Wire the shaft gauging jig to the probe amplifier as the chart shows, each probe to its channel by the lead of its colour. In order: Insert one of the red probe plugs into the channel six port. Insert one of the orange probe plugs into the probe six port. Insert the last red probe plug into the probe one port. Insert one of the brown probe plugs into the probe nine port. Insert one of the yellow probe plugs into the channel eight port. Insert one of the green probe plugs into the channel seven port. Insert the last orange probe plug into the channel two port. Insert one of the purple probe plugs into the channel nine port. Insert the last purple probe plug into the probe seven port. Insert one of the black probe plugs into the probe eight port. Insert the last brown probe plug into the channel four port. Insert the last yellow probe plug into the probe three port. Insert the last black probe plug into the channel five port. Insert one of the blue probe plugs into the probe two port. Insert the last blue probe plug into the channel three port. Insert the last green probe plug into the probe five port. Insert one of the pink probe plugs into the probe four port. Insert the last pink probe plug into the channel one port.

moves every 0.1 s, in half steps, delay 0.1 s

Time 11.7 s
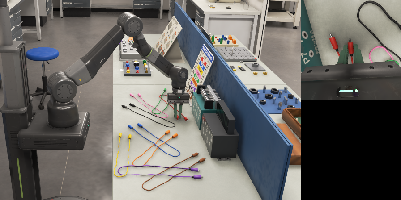C525 R549735701502598481400500493013e484613698

hold
hold
R499486498
R500470496500496500500
R504446479500482500500
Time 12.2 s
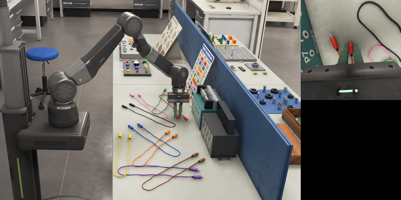C525 R549734701502598481400500493013e484612698

R508428455500464500500
R517432424500440500500
R523450401500420500500
R525470393500410500500
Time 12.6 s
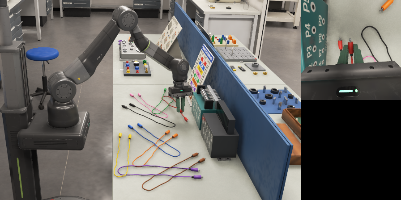C525 R551722693506598482406500467013e479604691

R525480393500406500500
R525492395500406500500
R525502395500406500500
R527516396498406501500
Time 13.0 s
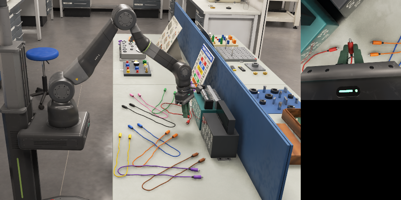C525 R557718667516598492454501411013e478599677

R531526401498412501500
R532540431500438500500
R531544467499468498500
R522536494499488498500
